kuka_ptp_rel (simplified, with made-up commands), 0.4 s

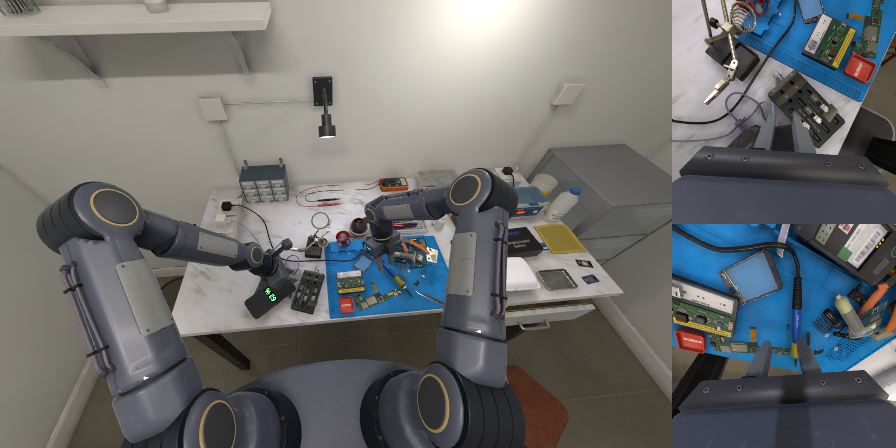R joints 11 62 14 82 -46 65 4, 483 -224 70, -29 -16 -94, 46 -89 1, 36. L joints 10 52 10 110 -16 7 -59, 467 94 81, 20 -41 -89, -92 -38 -3, 24. Torso joints 569. Base. Head -6 50. Camera 50 -8 828, 64 -7 -77, -10 -99 0

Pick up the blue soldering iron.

R: PTP_REL {A1 -0.93, A2 6.56, A3 -1.70, A4 -11.70, A5 1.63, A6 11.91, A7 -6.23}
L: PTP_REL {A1 -4.30, A2 8.03, A3 3.65, A4 -4.20, A5 -4.46, A6 2.46, A7 -4.39}
